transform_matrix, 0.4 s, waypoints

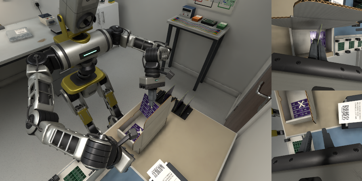R 578 -175 156, -3 47 -88, 100 6 0, 30. L 503 48 189, 40 -35 -84, -20 -93 30, 1. Base. Camera 748 -314 707, -48 50 -72, 70 71 3
right matrix: -0.057 0.998 -0.029 0.578 0.881 0.064 0.468 -0.175 0.469 0.001 -0.883 0.156; gripper: 0.030
left matrix: 0.893 -0.199 0.404 0.503 -0.048 -0.934 -0.354 0.048 0.448 0.296 -0.843 0.189; gripper: 0.001
base: 0.000 0.000 0.000

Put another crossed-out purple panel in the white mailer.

left matrix: 0.901 0.063 0.430 0.508 0.213 -0.926 -0.312 -0.036 0.379 0.373 -0.847 0.172; gripper: 0.000
